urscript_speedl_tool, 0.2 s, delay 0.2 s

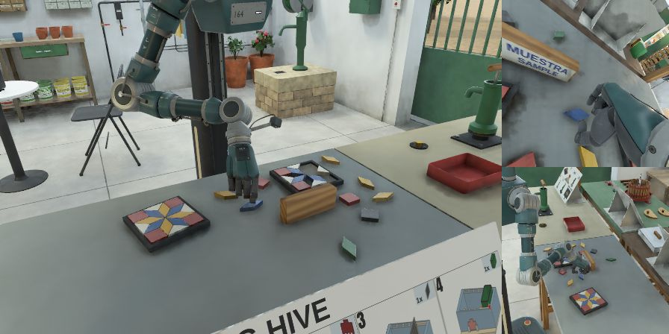R -16 482 789, -1 100 0, 17 0 -99, 22, tips 16 21 106, 17 73 107, 6 44 74, -10 40 66, -21 39 60. Base. Camera 1312, -1 45 89, 100 3 0

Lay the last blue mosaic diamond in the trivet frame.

speedl(in_tool([-0.002, 0.001, 0.005, -0.02, -0.01, 0.00]), a=5)
rq_move(196)
set_thumb([0.000, 0.000, 0.000])
set_index([0.000, 0.000, 0.000])
set_middle([0.000, 0.000, 0.000])
set_ring([0.000, 0.000, 0.000])
set_little([0.000, 0.000, 0.000])
set_base([0.000, 0.000, 0.00])
